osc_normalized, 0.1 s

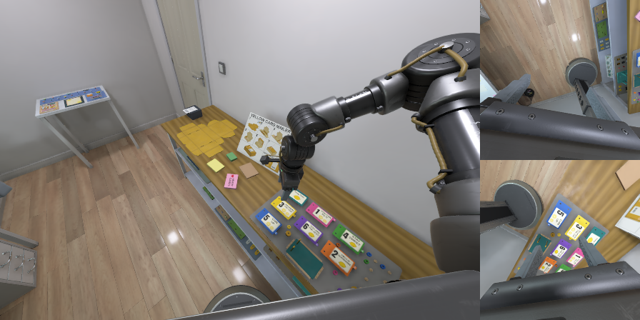R 451 -212 308, 0 0 -100, 98 -18 0, 71. L 349 468 570, 0 0 -100, 0 -100 0, 110. Base. Head -7 46. Camera 130 -10 819, 69 -9 -72, -12 -99 0

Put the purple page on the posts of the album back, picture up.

[-0.023, -0.087, -0.118, 0.002, -0.001, -0.196, -0.29, 0.000, 0.000, 0.000, 0.000, 0.000, 0.000, -1.00, 0.000, 0.000, 0.000, 0.000, 0.000]
